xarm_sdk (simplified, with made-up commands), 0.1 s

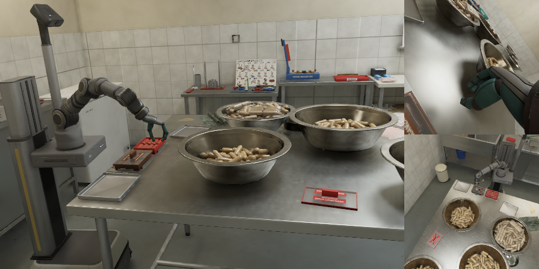R 596 -263 976, 1 -1 -100, 99 15 1, 25, tips 12 20 104, 17 58 106, 4 58 105. Base. Camera 953 -1639 1433, -12 95 -30, 99 10 -6
arm.set_servo_cartesian([596.5, -263.0, 975.8, 179.6, 0.7, 98.7])
arm.set_gripper_position(265)
arm.move_thumb(12.3, 20.4, 104.4)
arm.move_index(17.4, 58.4, 105.7)
arm.move_middle(3.8, 57.9, 105.3)
base.move(0.0, 0.0, 0.0)

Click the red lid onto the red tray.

arm.set_servo_cartesian([595.7, -262.7, 976.3, 179.5, 0.6, 98.7])
arm.set_gripper_position(267)
arm.move_thumb(12.3, 20.5, 104.4)
arm.move_index(17.3, 58.4, 105.7)
arm.move_middle(3.8, 58.0, 105.3)
base.move(-11.2, -51.0, 2.3)
